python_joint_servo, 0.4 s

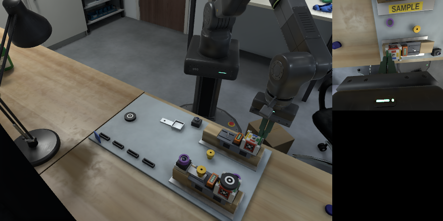R joints -24 52 67 0 62 46, 633 186 900, -1 0 -100, -38 -93 0, 3. Torso joints 453. Base. Camera 1187 1 1425, -73 -15 -66, -22 98 2
arm.servo_j([-0.421, 0.899, 1.168, 0.002, 1.077, 0.804])
arm.gripper.move(0.003)
torso.move(0.453)
base.move(0.000, 0.000, 0.000)

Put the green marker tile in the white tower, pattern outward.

arm.servo_j([-0.421, 0.902, 1.176, 0.002, 1.066, 0.805])
arm.gripper.move(0.005)
